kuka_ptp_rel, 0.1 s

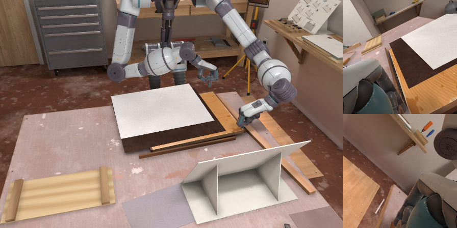R joints 27 19 -57 131 23 -73 -24, 341 166 831, 23 9 -97, 5 99 10, 0, tips 29 54 100, 26 60 154, 8 54 93. L joints 63 28 -35 66 85 -87 -68, 756 189 833, -13 -10 -99, -6 99 -9, 0, tips 30 -55 100, 26 -59 153, 8 -55 93. Torso joints 510. Base. Camera 1754 -424 1678, -79 20 -57, 24 97 2

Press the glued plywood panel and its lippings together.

R: PTP_REL {A1 0.32, A2 1.04, A3 1.38, A4 -0.17, A5 3.65, A6 0.93, A7 -0.50}
L: PTP_REL {A1 -2.51, A2 2.05, A3 0.65, A4 5.25, A5 -0.06, A6 0.51, A7 2.31}
